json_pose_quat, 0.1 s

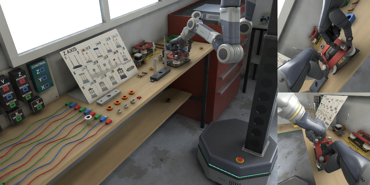R 392 55 79, -39 36 -85, 68 73 0, 10, tips 14 29 124, 16 64 125, 7 44 65, -10 40 58, -22 41 53. L 404 157 80, 6 23 -97, -96 27 0, 11, tips 16 -28 125, 15 -65 126, 7 -44 65, -10 -41 58, -22 -41 53. Base. Camera -336 1414 698, 56 -65 -51, -79 -61 -8
{"right": {"position": [0.392, 0.055, 0.079], "rotation": [0.257, -0.352, -0.894, -0.101], "gripper": 0.010, "thumb": [0.014, 0.029, 0.124], "index": [0.016, 0.064, 0.125], "middle": [0.007, 0.044, 0.065], "ring": [-0.010, 0.040, 0.058], "little": [-0.022, 0.041, 0.053]}, "left": {"position": [0.404, 0.157, 0.080], "rotation": [0.095, -0.599, 0.792, 0.072], "gripper": 0.011, "thumb": [0.016, -0.028, 0.125], "index": [0.015, -0.065, 0.126], "middle": [0.007, -0.044, 0.065], "ring": [-0.010, -0.041, 0.058], "little": [-0.022, -0.041, 0.053]}, "base": [0.000, 0.000, 0.000]}

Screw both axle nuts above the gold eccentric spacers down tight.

{"right": {"position": [0.390, 0.055, 0.079], "rotation": [0.256, -0.353, -0.894, -0.100], "thumb": [0.015, 0.029, 0.124], "index": [0.015, 0.065, 0.125], "middle": [0.007, 0.044, 0.070], "ring": [-0.010, 0.040, 0.062], "little": [-0.021, 0.039, 0.057]}, "left": {"position": [0.402, 0.157, 0.080], "rotation": [0.097, -0.597, 0.793, 0.073], "middle": [0.007, -0.044, 0.068], "ring": [-0.010, -0.040, 0.061], "little": [-0.021, -0.040, 0.055]}}
